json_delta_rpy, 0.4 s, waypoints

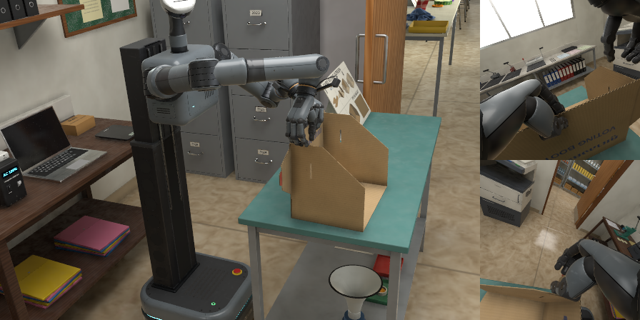R 602 -188 313, 16 6 -99, -29 -95 -10, 23, tips 17 27 123, 25 66 124, 6 66 124, -14 66 121. L 546 15 268, 12 -35 -93, -99 2 -14, 0, tips 17 -33 122, 23 -46 123, 6 -46 123, -13 -48 121. Base. Camera 1085 -1610 937, -41 81 -41, 90 43 -7

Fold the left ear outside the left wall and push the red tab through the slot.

{"right": {"position": {"x": -28.0, "y": -26.3, "z": -22.0}, "rotation": {"roll": 5.2, "pitch": 6.0, "yaw": -14.2}, "thumb": {"thumb_x": 0.1, "thumb_y": 0.3, "thumb_z": 0.0}, "index": {"index_x": 0.1, "index_y": 0.9, "index_z": -0.1}, "middle": {"middle_x": 0.0, "middle_y": 0.1, "middle_z": 0.0}, "ring": {"ring_x": 0.0, "ring_y": 0.3, "ring_z": 0.0}}, "left": {"position": {"x": 3.4, "y": -0.5, "z": -13.0}, "rotation": {"roll": 0.5, "pitch": 0.4, "yaw": 0.2}, "thumb": {"thumb_x": 3.7, "thumb_y": -30.3, "thumb_z": -13.7}, "index": {"index_x": -1.8, "index_y": 18.1, "index_z": -10.2}, "middle": {"middle_x": 0.0, "middle_y": 8.4, "middle_z": -4.7}, "ring": {"ring_x": -0.3, "ring_y": -0.3, "ring_z": -0.1}}, "base": {"forward": 0.1, "left": 0.0, "turn_left": 0.0}}
